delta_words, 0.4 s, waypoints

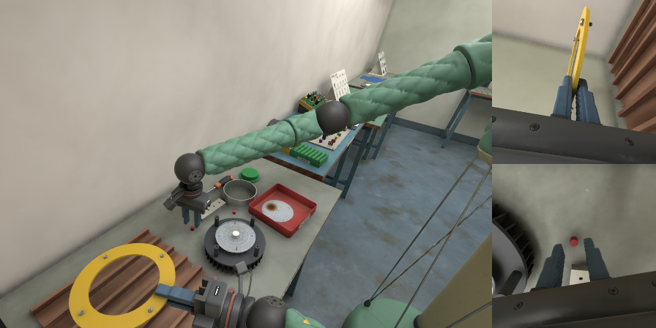R -119 621 605, 0 100 0, -94 0 33, 28. L -114 484 281, -97 1 22, 1 100 0, 7. Base. Camera 658, 5 53 84, 100 -9 0

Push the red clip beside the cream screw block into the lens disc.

R left 1 down 23 near 2 tipaway 0 L up 1 tipleft 1 close 7 B500500500
